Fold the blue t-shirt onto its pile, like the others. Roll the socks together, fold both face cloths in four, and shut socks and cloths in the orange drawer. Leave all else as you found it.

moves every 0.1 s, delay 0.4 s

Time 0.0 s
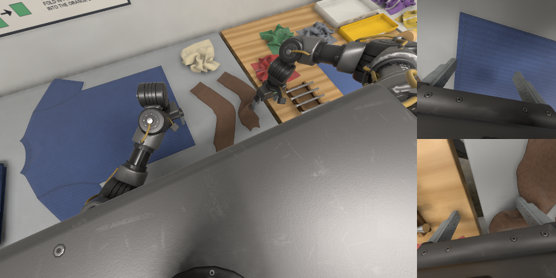C567 R565676373500600500410500456110e609581341 L459658330500600500410500456110e440627260 E475567

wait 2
E507498
E529491
E561481
E594471
E621462
E636457
E638457
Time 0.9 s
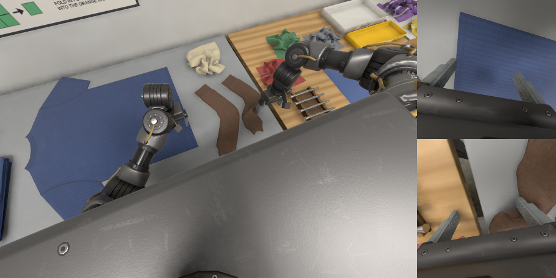C566 R574676368500600500407500462110e616581333 L465659333500600500407500462110e441627264 E479566

E627461
E603468
E568479
hold
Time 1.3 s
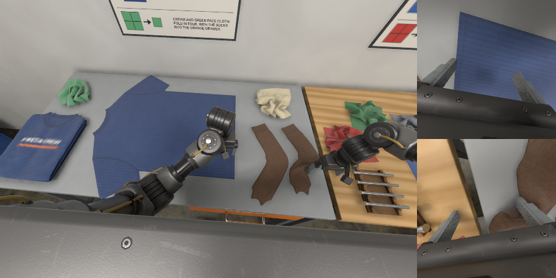C558 R622678322500600500400500505110e645583273 L509661336500600500400500505110e458629284 E504558

hold
hold
hold
hold
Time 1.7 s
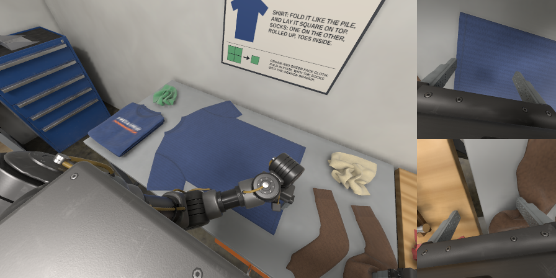C549 R649681253500600500414500551110e647586198 L555663318500600500414500551110e486632295 E532550

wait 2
E497489
E490466
E482439
E478425
E481433
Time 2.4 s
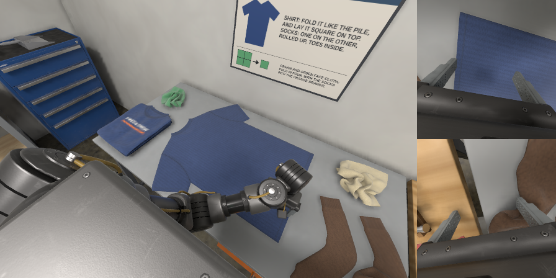C548 R650681245500600500417500555110e645586191 L560663315500600500417500555110e489632296 E534549

hold
hold
hold
hold
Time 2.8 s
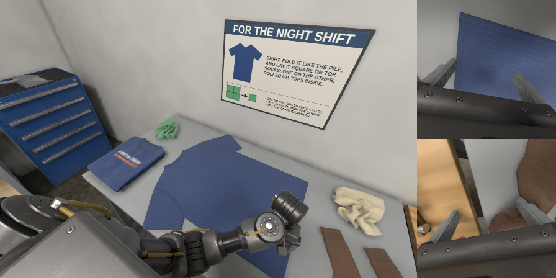C537 R649685252500600500413500550110e647590197 L555667315500600500413500550110e486636292 E531537

hold
hold
hold
R500498500 L500498500
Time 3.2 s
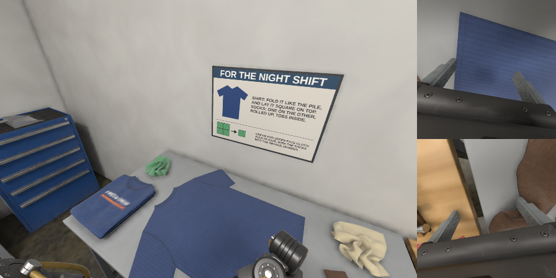C529 R648688256500600500412500547110e648593201 L551670316500600500412500547110e483639290 E529529

R500493500e500493500 L500493500e500493500
R500485500e500484500 L500485500e500484500
R499478500e500479500 L499478500e500479500
R499473500e501477499 L499474500e500478501
R499475500e501478499 L499476500e501479501
R500479500e500480500 L500479500e500480500
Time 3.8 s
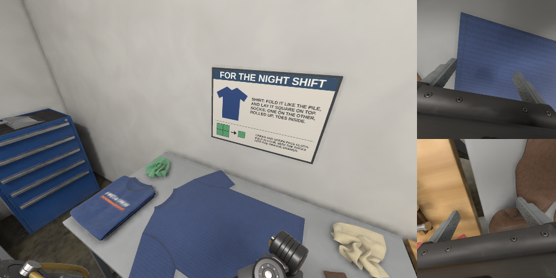C528 R648688256500600500412500547110e648594201 L551670316500600500412500547110e483640290 E529529

R500482500e500481500 L500482500e500480500
R500487500e499483501 L500486500e499481498
R500494500 Le499489498
hold
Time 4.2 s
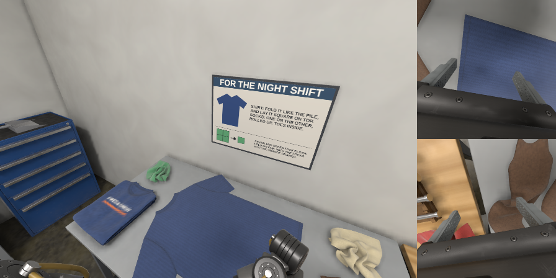C528 R648686256500600500412500547110e649592201 L551669316500600500412500547110e483639291 E529529

hold
hold
hold
R496496495500496500500
